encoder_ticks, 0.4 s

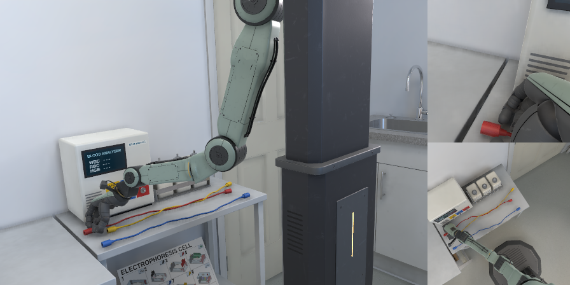R joints -25 12 68 10 -34 29, 608 313 6, 0 49 -87, 100 -1 0, 12, tips 22 34 129, 24 78 131, 8 52 90, -13 48 80. Torso joints 776. Base. Camera -609 738 550, 76 -62 -21, -64 -77 -5
1769,2179,2816,2165,1659,2375,12,22,34,129,24,78,131,8,52,90,-13,48,80,776,0,0,2048

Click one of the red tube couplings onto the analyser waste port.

1758,2193,2778,2151,1686,2395,3,22,39,128,25,71,130,8,53,90,-14,48,80,776,0,0,2048
